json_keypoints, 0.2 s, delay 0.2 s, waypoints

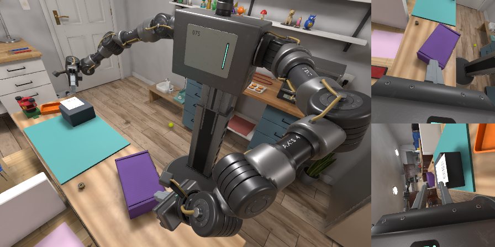R 404 -615 1008, 54 81 -22, 3 -29 -96, 30. L 623 153 1046, -12 -72 -68, -99 17 0, 0. Base. Camera 816 311 1510, -68 -37 -63, -54 83 9
{"right": {"points": [338.5, -711.9, 1035.4, 402.8, -607.7, 1032.1, 404.5, -622.0, 984.7]}, "left": {"points": [637.9, 239.8, 1127.2, 613.0, 154.5, 1045.9, 632.8, 151.2, 1045.8]}, "base": [0.0, 0.0, 0.000]}

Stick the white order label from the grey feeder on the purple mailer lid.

{"right": {"points": [344.8, -742.5, 1014.8, 414.2, -641.6, 1016.4, 413.1, -652.2, 968.1]}, "left": {"points": [638.2, 240.4, 1126.2, 613.4, 155.1, 1044.9, 633.1, 151.8, 1044.8]}}
